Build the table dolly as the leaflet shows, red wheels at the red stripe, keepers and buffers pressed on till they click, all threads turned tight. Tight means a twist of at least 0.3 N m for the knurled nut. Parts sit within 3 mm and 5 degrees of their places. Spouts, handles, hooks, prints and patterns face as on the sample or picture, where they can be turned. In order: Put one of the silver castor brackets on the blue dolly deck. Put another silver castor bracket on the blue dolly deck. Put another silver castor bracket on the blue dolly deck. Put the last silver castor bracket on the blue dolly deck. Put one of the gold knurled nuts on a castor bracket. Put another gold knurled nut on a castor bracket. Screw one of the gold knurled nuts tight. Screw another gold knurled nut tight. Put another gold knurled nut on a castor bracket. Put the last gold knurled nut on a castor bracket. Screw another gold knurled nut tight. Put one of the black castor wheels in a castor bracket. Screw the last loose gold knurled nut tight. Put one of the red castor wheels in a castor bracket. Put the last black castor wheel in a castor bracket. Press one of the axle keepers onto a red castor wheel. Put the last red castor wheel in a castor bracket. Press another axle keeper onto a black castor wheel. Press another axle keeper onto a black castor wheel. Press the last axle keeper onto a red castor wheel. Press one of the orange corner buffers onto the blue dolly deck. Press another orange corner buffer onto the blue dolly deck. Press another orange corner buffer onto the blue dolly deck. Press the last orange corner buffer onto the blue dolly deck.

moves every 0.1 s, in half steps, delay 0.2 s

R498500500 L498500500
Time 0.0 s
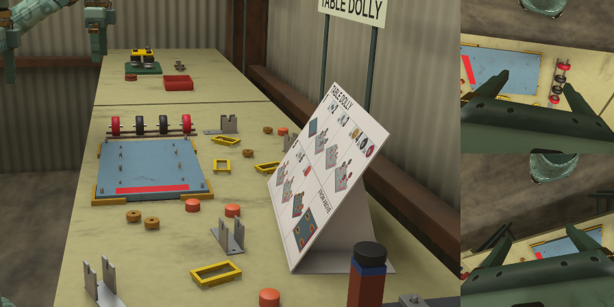C518 R380558538500600500492500600110e370532471 L415553610500600500493500600110e378513670

hold
B502500499
B504500497
B506500495
B507500494
R500498500 L500498500 B509499493
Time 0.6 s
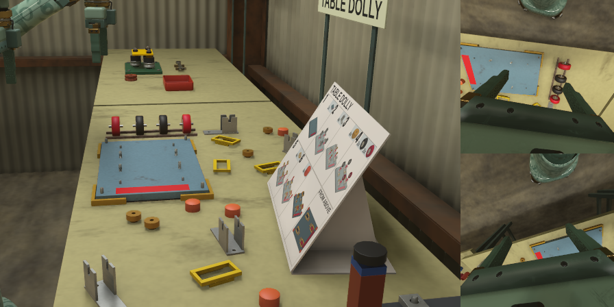C518 R380558538500600500493500600110e370532471 L416553610500600500493500600110e380513669

B510499491
B512499490
B514500489
B515500488
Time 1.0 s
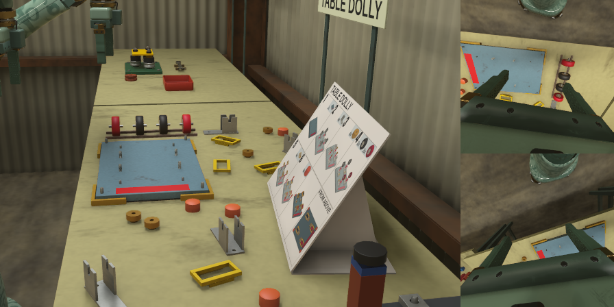C518 R383558535500600500495500600110e372532469 L421553606500600500496500600110e387513667

B516499486
B518499485
B519499484
B520499484
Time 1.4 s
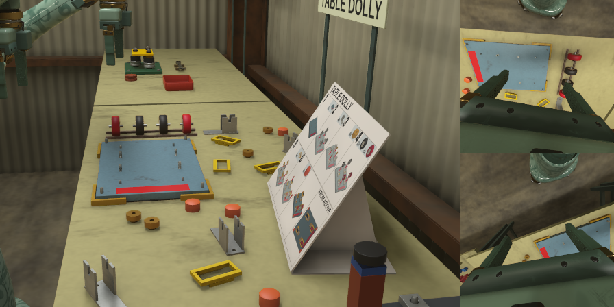C518 R388558532500600500499500600110e374531466 L429553601500600500500500600110e397513663

B521499483
B521499482
B522499481
B523498481
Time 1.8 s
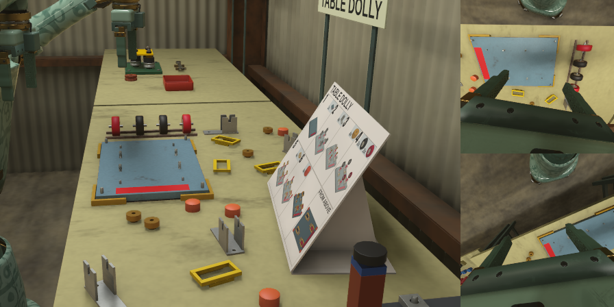C518 R395558526500600500505500600110e376532462 L440553593500600500505500600110e410513657

B524498481
B524499481
B524499480
B524499480
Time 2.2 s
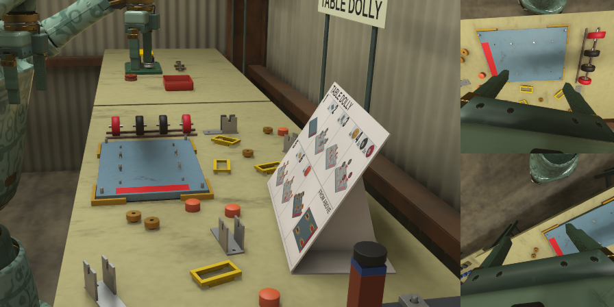C518 R402558520500600500511500599110e379532457 L450553584500600500511500599110e425513650

B523499481
B523499481
B523498481
B523498481
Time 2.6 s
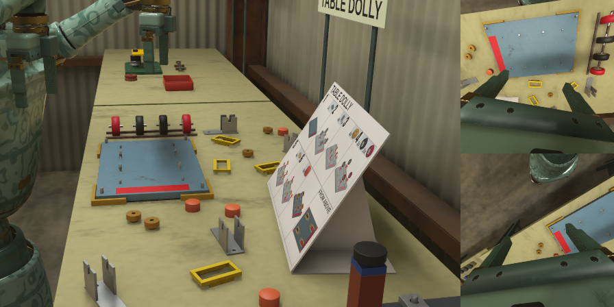C518 R408558514500600500517500599110e382532451 L460553575500600500517500598110e439513641

B522499482
B521499482
B520499483
B519499484
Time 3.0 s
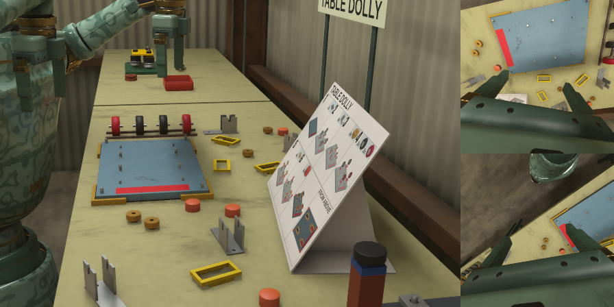C518 R413558507500600500523500597110e383532446 L469553565500600500523500597110e451513633

B519499485
B517499486
B516500487
B514500488
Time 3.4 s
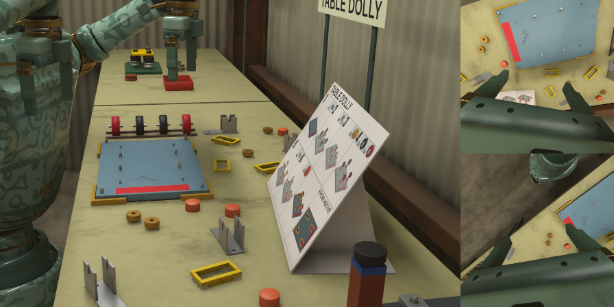C518 R417558502500600500527500596110e385532442 L475553557500600500527500596110e461513625

B513499490
B511499491
B510500492
B508500493
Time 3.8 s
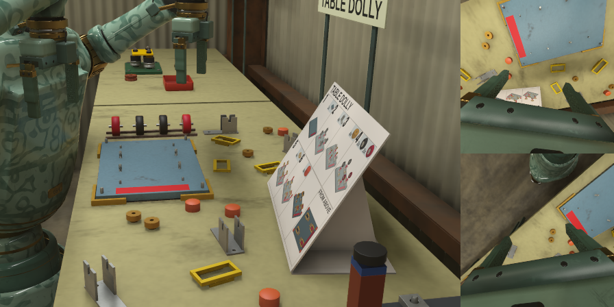C518 R420558497500600500530500595110e386531439 L480553550500600500531500595110e468513620

B506500495
B504500497
B503500498
hold
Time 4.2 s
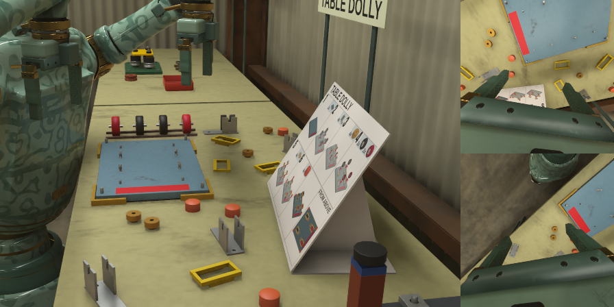C518 R421558495500600500532500595110e386532438 L483553548500600500532500595110e472513617

hold
hold
R526512496500504500460 L502508528500498500460
R555524490500510500460 L508520555500498500460
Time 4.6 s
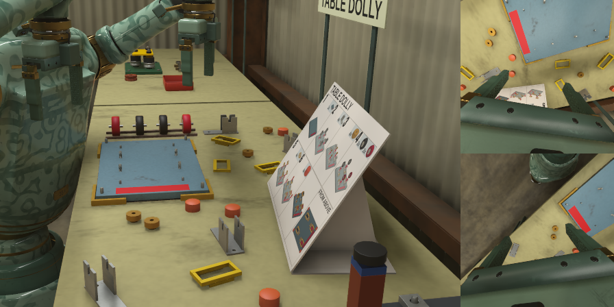C518 R422558495500600500532500595110e386531438 L483553547500600500532500595110e472513617

R579534486500520500460 L514528577500494500460
R590540482500528500479 L513530589500490500479
R594542480500534498500 L512532595500486500500
R596542480500536498500 L513534597500486500500
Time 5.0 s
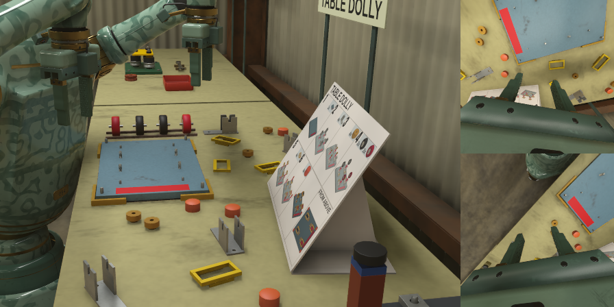C518 R435564493500600501542500591049e394535439 L485558560500600500529500596049e474517633

R596542481498536498500 L515534597502486500500
R598542481498536498500 L515532597502484502500e487538587
R598544479500536498500 L515532599500484502500
R598544479500536498500 L515534599500486500500
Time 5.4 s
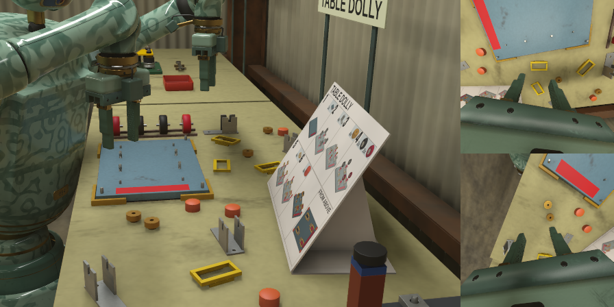C518 R456573489499600500565500576049e405539443 L488566581500600499519500598049e472524653

R596544480499536496500 L513534597502486500500
R596546480499536496500 L513534597502486500500
R596548480498536498500 L515534597502486500500
R592548482498534498500e558532550 L514534595500484500500
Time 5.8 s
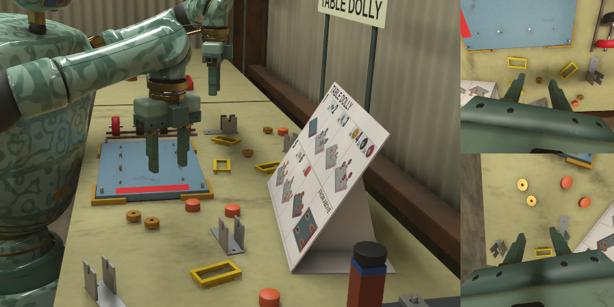C518 R481585484500600501585500553049e417544451 L491575606500600499506501600049e464533672

R579546484500528498500 L515534597500484500500
R565544486500518498500 L513534597502486502500
R547536491499510496500 L512536595502486500500
R530530496 L514538593502486500500
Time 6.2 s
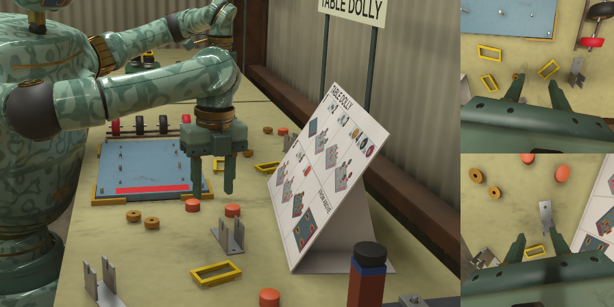C518 R496594481499600501594501535049e428549462 L493582625500600499496501600049e453543685

R514516496 L514538593500486500500
L513538589500488500500
L510536577502490500500
L507536562
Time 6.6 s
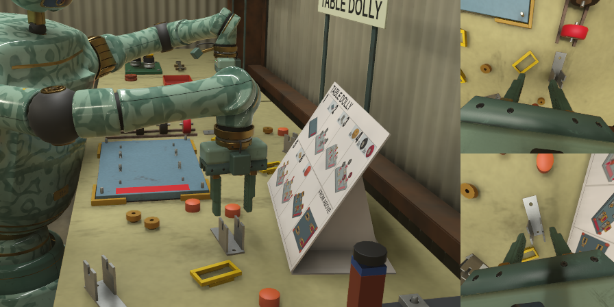C518 R502600480500600501595499533049e430552464 L496591645500600499485501599049e442552693

L507532544
L504526528
R498500500 L502516512
L500504502500498498500
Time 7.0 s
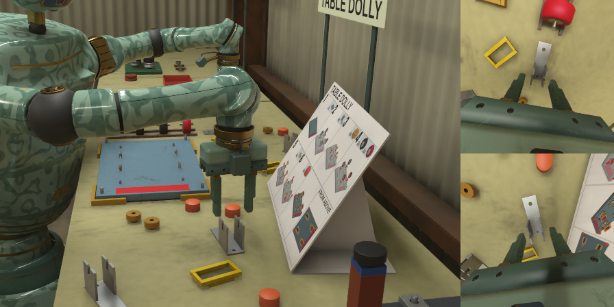C518 R502600480501600501595499533049e430552464 L498599658500600500482500598049e437555696

hold
L498498500500500500500
hold
hold
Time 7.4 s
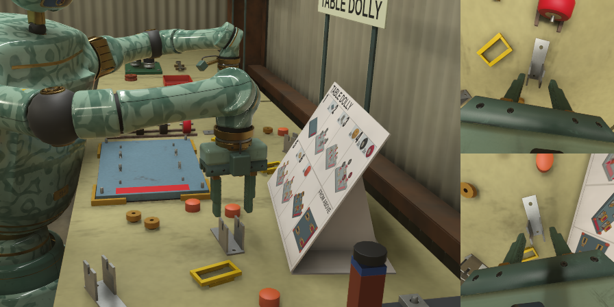C518 R502600480501600501595499533049e430552464 L498600659500600500481500598049e437555696

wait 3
R500496502
hold
R498498500
hold
hold
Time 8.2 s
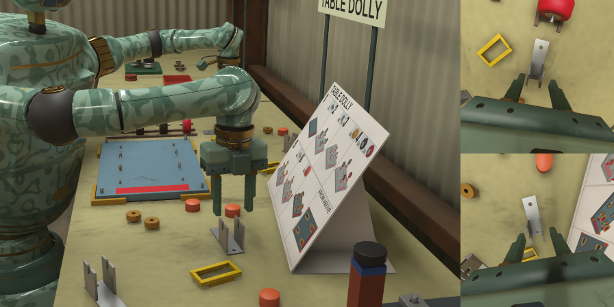C518 R502600480501600501595499533049e430552464 L498600659500600500481500598049e437555696

R494500501498500502500 L493500495
R488506502 L488506490
R490526501 L491526493
R496546499 L495544497
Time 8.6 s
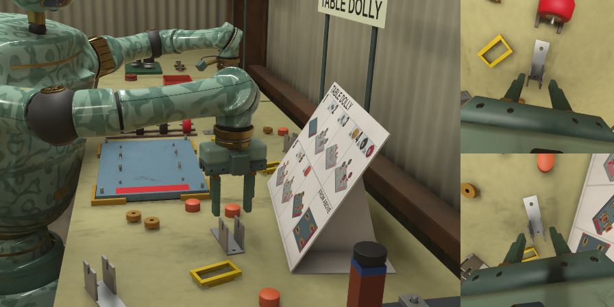C518 R501600480500600500594500533049e430552464 L497600658500600500481500598049e437555696

R500544500 L498544500
R500530500 L498532500
R498520500 L498522500
R498518498 L500518500
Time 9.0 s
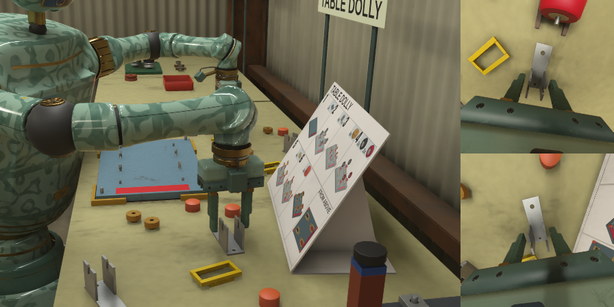C518 R501609480500600500595500533049e430557463 L496609657500600500481500598049e436556696

R500514498 L500512500
R500508500 L498506500
L498504500
R498500500
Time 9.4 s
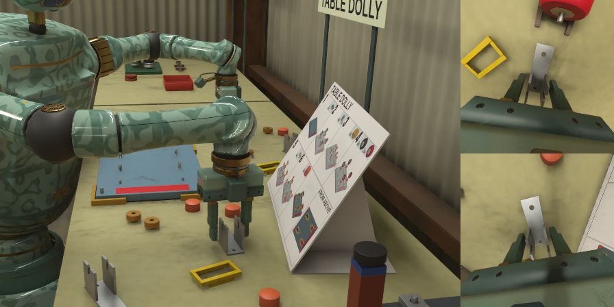C518 R501612480500600500595500533049e430559463 L496613657500600500481500598049e436556696

hold
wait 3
R498498500500500500460 L498498500500500500460
R498498500500500500460 L498498500500500500460
R500498500500500500460 L500498500500500500460
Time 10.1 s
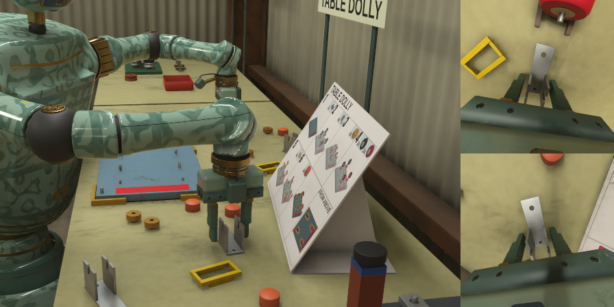C518 R501613480500600500595500533049e429559463 L496613657500600500481500598049e436556696

hold
R493490505 L497486496
R482472513 L494464487
R465458523500502500500 L489448465500510500500
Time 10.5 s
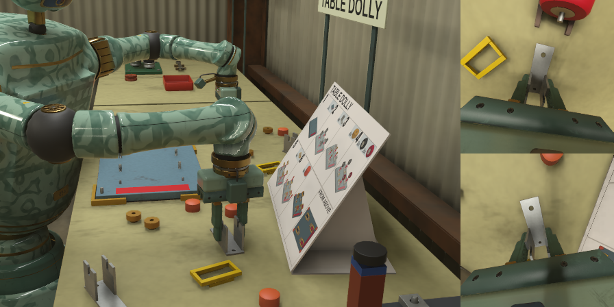C518 R500612480500600500595500533033e429559463 L496613657500600500481500598034e436556696

R443456539500504500500e471490468 L482448434500524500500
R427462549500504500500 L478458410500536500500
R419468555500506500500 L475470403500544500500
R416472559500506502500 L473480399500548500500e554474468
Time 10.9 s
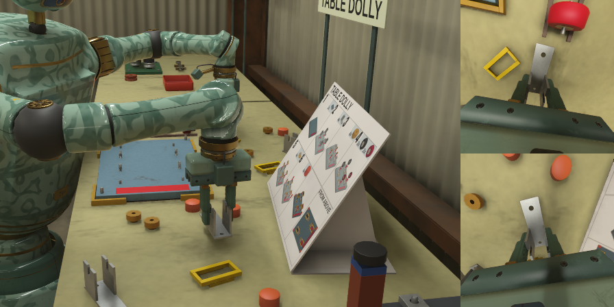C518 R489604488501600499595500531033e423556456 L493602644500600500498500600034e442553693

R416472559502506502500 L472484397498550500500e559466461
R416474559502506502500 L472488397498552500500
R416478557500506502500 L472490395500552500500
R416476559500506502500 L472492395500550500500
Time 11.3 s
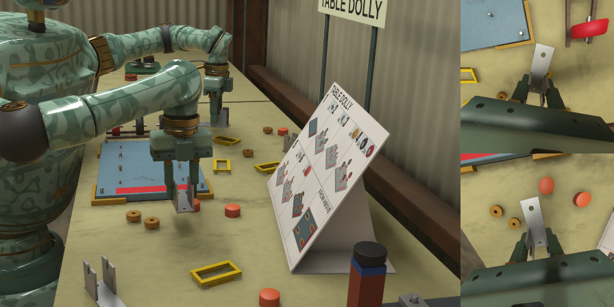C518 R471598500501600500597499526033e418556451 L488598621500600500535500594034e455547685

R414476559502506502500e500508502 L472492395498550500500
R416478559500506502500e507510505 L474492395498552500500
R420478557500506502500e516506514 L474494395498550500500
R423480554 L474494395498550500500
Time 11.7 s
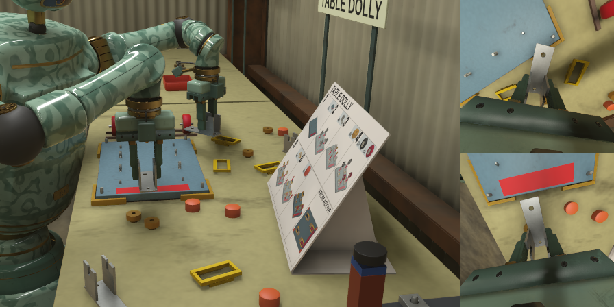C518 R452593513500600500598500522033e418556451 L483597598500600501568499573034e469541668

R432482547500504500500 L472494395498550500500
R445484537 L472496395498550500500
R460488528 L474498395498550500500
R475494520502500502500 L478502404498542500500
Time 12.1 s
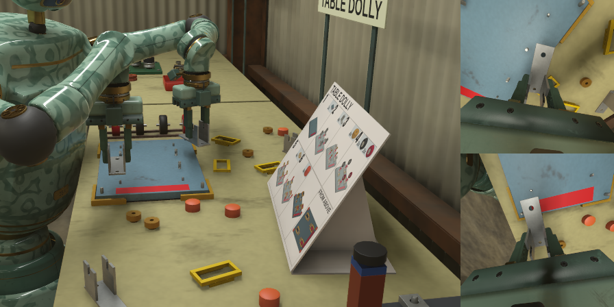C518 R438589522501600499598499519033e422556455 L477596575500600500591500542034e480539646

R487496510 L479506416498528500500
L484512434498516498500
L489516455498508498500
L494514475
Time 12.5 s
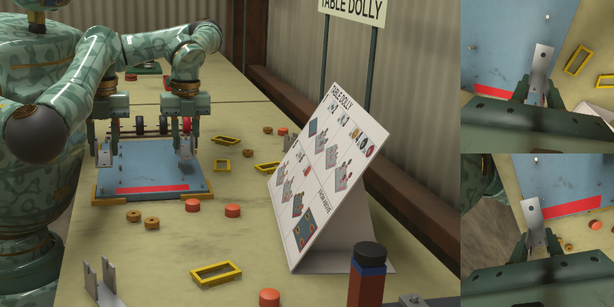C518 R434589525500600500598500519033e424557456 L473598556500600500598500520034e483540627

L499506490
L500498498
hold
hold
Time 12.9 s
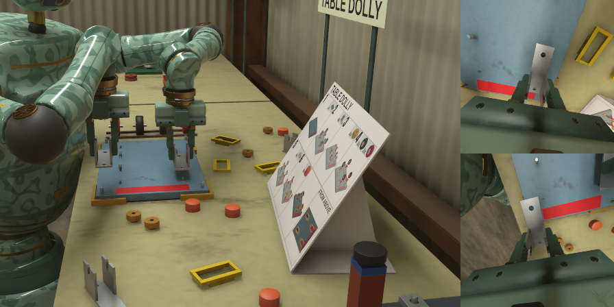C518 R434589525500600500598500519033e424557456 L472600553500600500598500518034e483542624

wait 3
L500504500
L502510500502498502500
L500512500
L498512500500500500500
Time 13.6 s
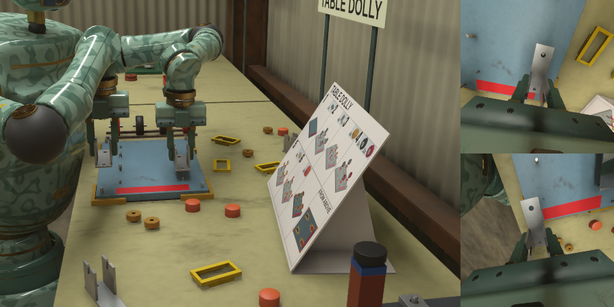C518 R434589525500600500598500519033e424557456 L473602553500600500598500519034e483542623

L498512500
L498512502
L498510500
L500508500
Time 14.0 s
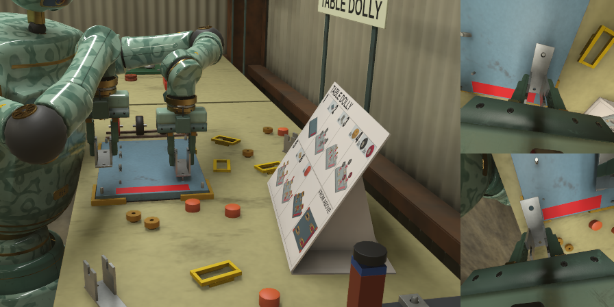C518 R434589525500600500598500519033e424557456 L473605553499600500598501519034e484545623

L498510500
L498508500
L498504500
hold
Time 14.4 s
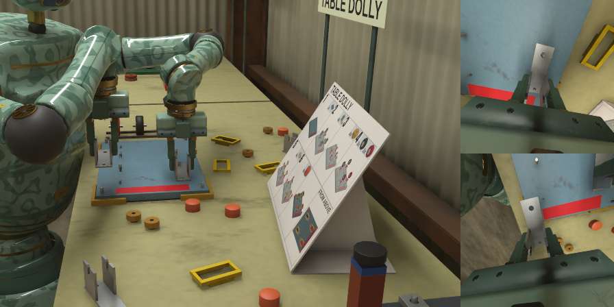C518 R434589525500600500598500519033e424557456 L473607553499600500598501519034e484546623

hold
L498500500500500500515
hold
hold
hold
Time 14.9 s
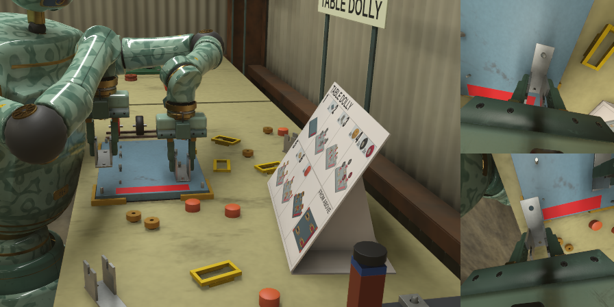C518 R434589525500600500598500519033e424557456 L473608552500600500598500519049e484546623

R502500514 L500484502
R505508536 L500458502
R508516555 L501432504
R512520569e546520564 L505412505
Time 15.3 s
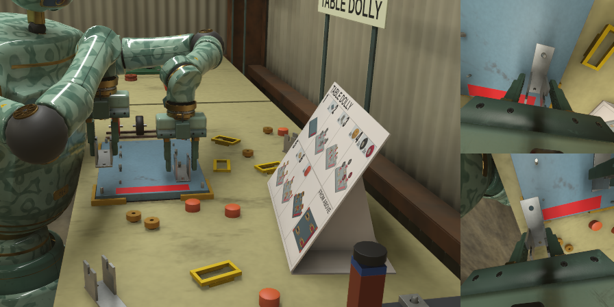C518 R435589527500600500598500519033e427558460 L473605553500600500598500519049e484544623

R512524569 L518402513500496500500
R509528559 L536406527500490500500e486452528
R507528544e519510534 L553422543502488500500
R504526528e509504517 L569442552502488500500
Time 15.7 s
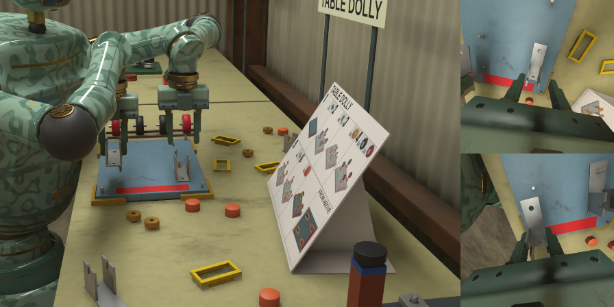C518 R437595541500600500598500519033e435562473 L476586555500600500598500521049e481531628

R502518514 L578458559500486500500
R499508504 L582474562500486500500
L586488564502486500500
L586498564502486498500
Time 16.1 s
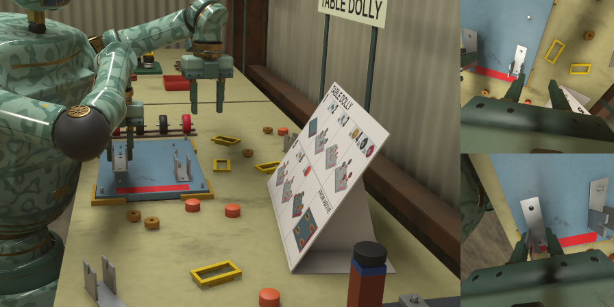C518 R438600547500600500598500519033e436563476 L494574569499600499595501532049e478529638

L587504566500488498500
L585506566500488498500
L587510566502486498500
L586514564502486498500
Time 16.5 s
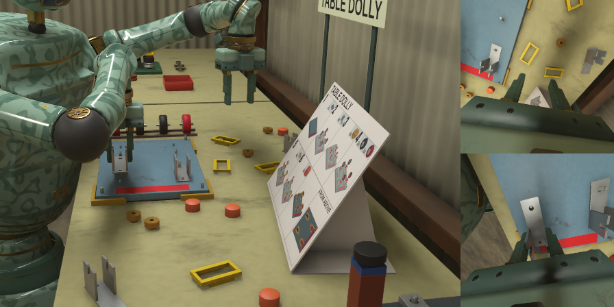C518 R438600546500600500598500519033e436563475 L510574582499600499592501540049e478532645

L584522564500486500500
L582528562500486498500
L580540559502488498500
L573554554502488498500
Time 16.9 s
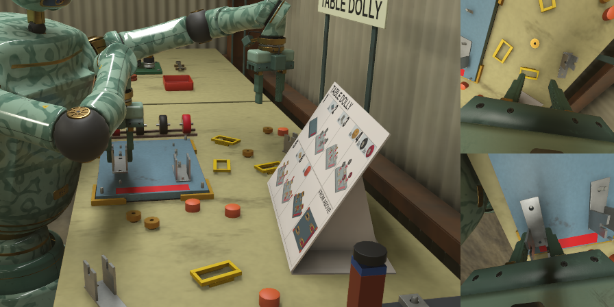C518 R438600546500600500598500519033e436563475 L531578598499600499586501551049e479537646

R500498500 L559564544502488498500
L541568530502492498500
L525562517
L511550504
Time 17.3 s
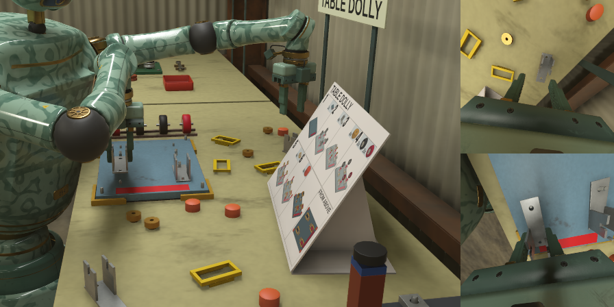C518 R438600546500600500598500519033e436563475 L544592609499600500582501558049e482546642

L504532499500498498500
L500514500
hold
hold
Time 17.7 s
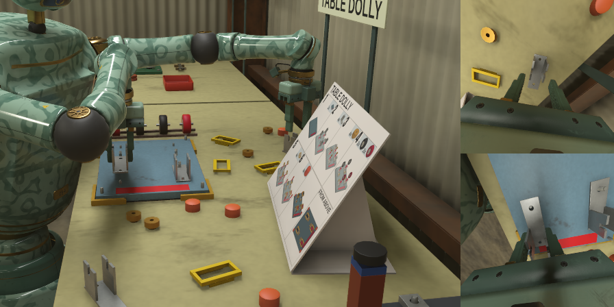C518 R438600546500600500598500519033e436563475 L546599609499600500581500559049e482550642

hold
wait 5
L498496500
hold
hold
